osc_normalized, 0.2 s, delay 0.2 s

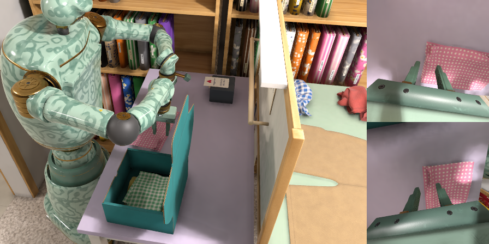R 433 -35 64, -5 1 -100, -100 -3 5, 40. L 419 165 63, -2 0 -100, -19 -98 1, 40. Base. Camera 669 -945 944, -12 74 -66, 99 16 0

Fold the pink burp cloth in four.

[0.019, 0.058, 0.005, 0.010, -0.003, 0.162, 0.27, -0.078, 0.005, 0.000, -0.012, -0.017, 0.024, 0.28, 0.000, 0.000, 0.000]
